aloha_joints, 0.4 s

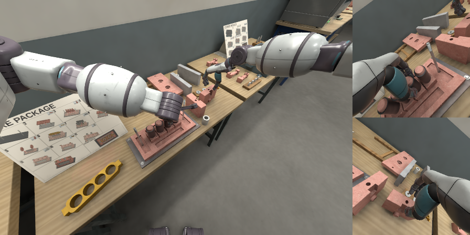R joints 124 46 -114 84 103 -35 -10, 862 -226 145, 1 -1 -100, 74 67 0, 45, tips 21 25 153, 30 90 154, 6 91 155. L joints 119 33 -112 128 46 -92 124, 598 46 115, 2 -1 -100, -92 -39 -1, 32, tips 21 -30 153, 30 -83 155, 5 -82 154. Torso joints 446. Base. Head 0 51. Camera 208 0 615, 63 0 -78, 0 -100 0
[2.082, 0.576, -1.953, 2.233, 0.803, -1.605, 2.163, 0.27, 0.021, -0.030, 0.153, 0.030, -0.083, 0.155, 0.005, -0.082, 0.154, 2.164, 0.800, -1.992, 1.460, 1.803, -0.619, -0.179, 0.38, 0.021, 0.025, 0.153, 0.030, 0.090, 0.154, 0.006, 0.091, 0.155, 0.446, 0.000, 0.000, 0.000, 0.000, 0.891]

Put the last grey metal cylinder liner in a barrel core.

[2.080, 0.576, -1.954, 2.231, 0.803, -1.603, 2.162, 0.16, 0.022, -0.032, 0.153, 0.030, -0.082, 0.154, 0.005, -0.082, 0.154, 2.143, 0.790, -1.984, 1.445, 1.806, -0.612, -0.196, 0.38, 0.022, 0.025, 0.153, 0.030, 0.091, 0.154, 0.006, 0.090, 0.154, 0.445, 0.000, 0.000, 0.000, 0.000, 0.891]
